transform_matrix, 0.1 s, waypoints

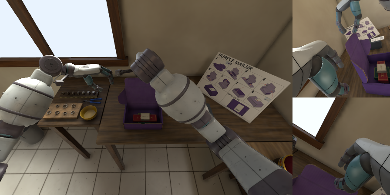R 657 17 320, 34 0 -94, 94 0 34, 35, tips 21 30 153, 29 86 155, 6 86 154. L 652 225 242, 7 -39 -92, -49 79 -37, 50, tips 21 -23 153, 30 -93 155, 6 -93 154. Base. Head 0 49. Camera 131 -1 727, 66 0 -75, 0 -100 0
right matrix: 0.000 0.940 0.341 0.657 1.000 -0.001 0.002 0.017 0.002 0.341 -0.940 0.320; gripper: 0.035; thumb: 0.021 0.030 0.153; index: 0.029 0.086 0.155; middle: 0.006 0.086 0.154
left matrix: -0.871 -0.487 0.070 0.652 -0.474 0.791 -0.388 0.225 0.133 -0.371 -0.919 0.242; gripper: 0.050; thumb: 0.021 -0.023 0.153; index: 0.030 -0.093 0.155; middle: 0.006 -0.093 0.154
base: 0.000 0.000 0.000
head: -0.001 0.849

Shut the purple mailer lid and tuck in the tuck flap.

right matrix: -0.008 0.941 0.339 0.657 1.000 0.008 0.000 0.017 -0.002 0.339 -0.941 0.290; gripper: 0.025; thumb: 0.021 0.035 0.153; index: 0.029 0.080 0.155; middle: 0.006 0.082 0.154
left matrix: -0.871 -0.487 0.070 0.652 -0.474 0.791 -0.388 0.226 0.134 -0.371 -0.919 0.241; thumb: 0.022 -0.024 0.153; index: 0.030 -0.092 0.155
head: -0.005 0.849
